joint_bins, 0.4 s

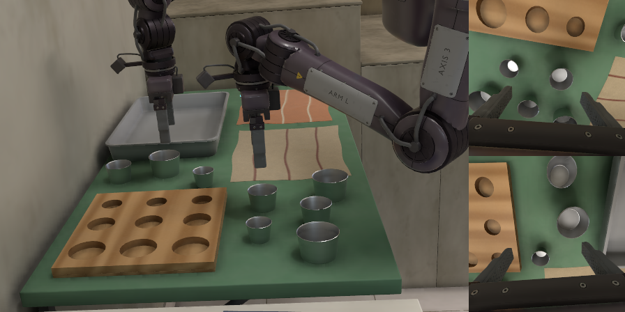R joints 82 36 -96 72 -77 -3 125, 562 -241 130, -1 0 -100, 0 -100 0, 110. L joints 7 -5 -42 105 2 -114 41, 376 -44 138, 0 0 -100, 0 -100 0, 110. Torso joints 837. Base. Camera 405 1069 556, 1 -93 -36, -100 2 -8

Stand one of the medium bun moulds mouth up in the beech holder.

129 128 128 131 127 127 131 255 126 130 129 132 128 128 127 255 128 161 97 111
